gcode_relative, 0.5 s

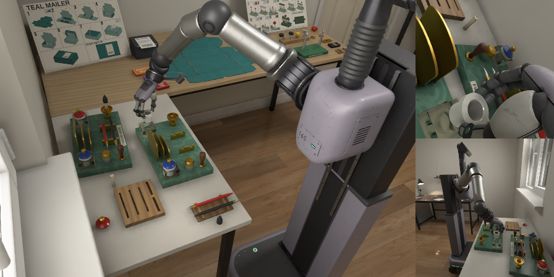R 424 -472 117, 0 0 -100, 91 42 0, 34, tips 12 16 104, 20 62 105, 6 62 105, -8 36 46. Base. Camera 686 493 854, -35 -67 -65, -90 42 6

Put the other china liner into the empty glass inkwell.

G91 G1 X0.4 Y-1.1 Z-2.8 A0.1 B0.1 C-0.7 S19.0
